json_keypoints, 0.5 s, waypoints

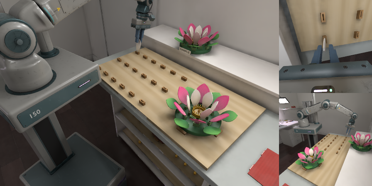R 42 638 98, -4 -22 -97, -21 -95 23, 18. Base. Camera 689 -186 549, -48 61 -63, 79 61 -2
{"arm": {"points": [46.8, 664.9, 215.2, 45.8, 656.1, 94.0, 37.8, 620.2, 102.6]}, "base": [0.0, 0.0, 0.000]}

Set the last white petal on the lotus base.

{"arm": {"points": [46.4, 663.6, 210.2, 44.1, 646.0, 91.1, 39.6, 627.0, 95.7]}, "base": [0.2, 0.1, 0.000]}
